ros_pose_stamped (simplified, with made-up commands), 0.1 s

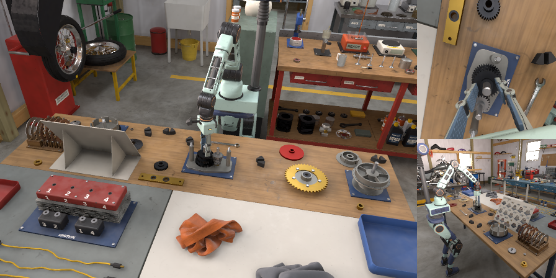R 499 -72 106, 0 0 -100, -86 -51 1, 48. Base. Camera 1812 138 1111, -81 -12 -58, -17 99 3
pose: {position: {x: 0.4995, y: -0.0724, z: 0.1063}, orientation: {x: 0.869, y: -0.495, z: -0.001, w: 0.002}}
gripper: {position: 0.0483}
base: {forward: 0.0000, left: 0.0000, turn_left: 0.000}

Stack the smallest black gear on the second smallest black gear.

pose: {position: {x: 0.4995, y: -0.0724, z: 0.1183}, orientation: {x: 0.869, y: -0.495, z: -0.001, w: 0.003}}
base: {forward: 0.0000, left: 0.0001, turn_left: 0.000}
